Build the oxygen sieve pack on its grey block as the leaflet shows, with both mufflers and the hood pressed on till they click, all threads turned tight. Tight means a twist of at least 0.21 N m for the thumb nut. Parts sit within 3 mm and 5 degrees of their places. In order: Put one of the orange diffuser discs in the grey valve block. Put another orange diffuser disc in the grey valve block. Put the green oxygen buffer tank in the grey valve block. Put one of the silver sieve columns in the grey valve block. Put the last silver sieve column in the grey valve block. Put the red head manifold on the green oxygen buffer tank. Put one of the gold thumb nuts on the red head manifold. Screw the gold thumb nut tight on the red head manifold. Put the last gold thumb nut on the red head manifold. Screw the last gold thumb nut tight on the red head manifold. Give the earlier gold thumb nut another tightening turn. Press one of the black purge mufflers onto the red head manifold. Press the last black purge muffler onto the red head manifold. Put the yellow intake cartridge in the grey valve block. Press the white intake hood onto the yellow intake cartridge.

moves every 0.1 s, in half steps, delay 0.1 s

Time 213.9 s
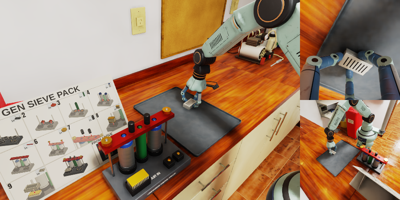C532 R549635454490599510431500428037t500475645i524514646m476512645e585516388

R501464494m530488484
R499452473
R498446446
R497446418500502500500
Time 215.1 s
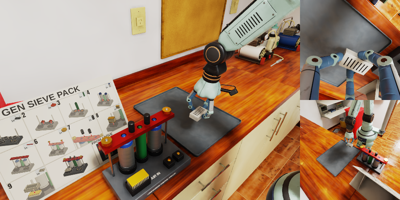C532 R547611400492599510428501431037t500475645i525514646m477513645e596490350

R465472382
R456474384496502498500
R448472387496504500500
R439472392496504500500
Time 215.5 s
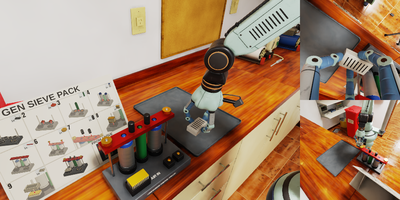C532 R539605374493599510426502433037t500475645i525514646m477513645e602486338

R431472395
R424474400496504498500
R419476407t500520491i467483479m531489483
R411484410496504500500
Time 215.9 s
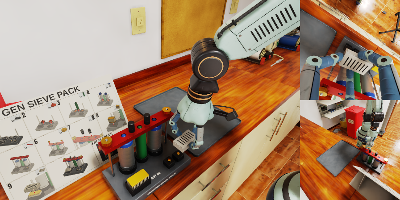C532 R524599351495599509424502435037t500475645i525514646m477513645e599486335

R405494414
R400516429496502500500
R400540449496502500500
R418560478497502501500
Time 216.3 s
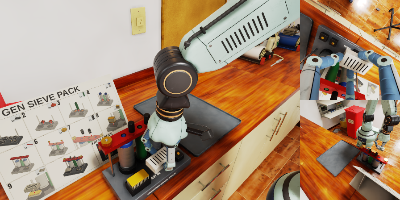C532 R504600334496600507423501436037t500476645i525514646m477514645e584490332

R439568504
R462560516t500519492i466482479m530489484
R477546518
R489524510
